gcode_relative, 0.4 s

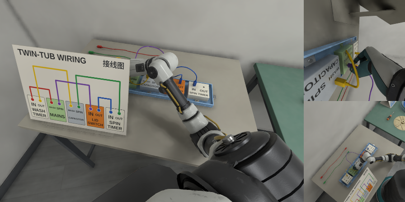R 575 -296 69, 70 -23 -67, 34 94 4, 0, tips 16 36 124, 16 57 126, 7 45 62, -10 43 56, -22 42 51. Base. Camera 81 -46 557, 49 -36 -80, -56 -83 3

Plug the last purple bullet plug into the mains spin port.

G91 G1 X-1.0 Y-2.6 Z-4.9 A0.0 B0.2 C11.6 S0.0
